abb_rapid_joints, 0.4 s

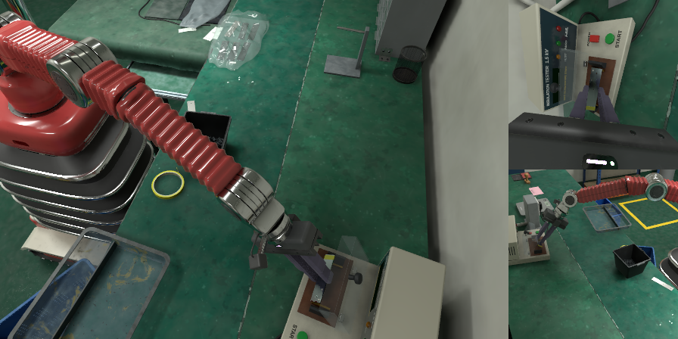R joints 23 70 36 15 39 67, 907 -335 78, 60 -9 -79, -78 13 -61, 23. Camera 839 -632 827, -15 57 -81, 97 24 0
MoveAbsJ [23.4,70.2,35.5,15.0,38.5,67.2], vmax, fine, tool0;
g_MoveTo 23.2;

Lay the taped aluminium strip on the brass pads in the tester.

MoveAbsJ [23.2,70.8,34.9,14.4,38.2,67.4], vmax, fine, tool0;
g_MoveTo 19.6;
